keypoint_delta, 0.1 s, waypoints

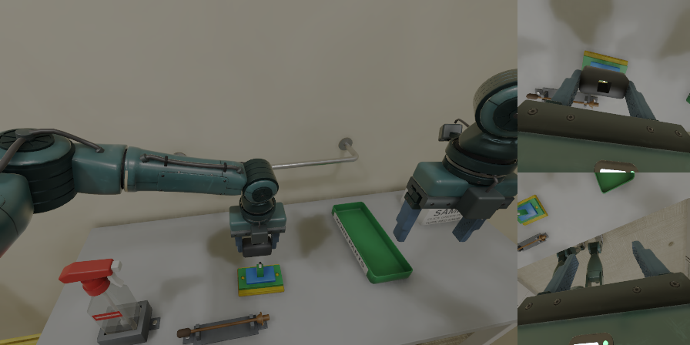R 272 306 254, 0 100 0, 100 0 0, 86. L -4 473 357, -2 99 11, 99 1 12, 67. Base. Head 0 37. Camera 1405, 0 60 80, 100 0 0

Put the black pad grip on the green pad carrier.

R500500500499499499499499502 L504520490492499498512501502 B500500500 E505500
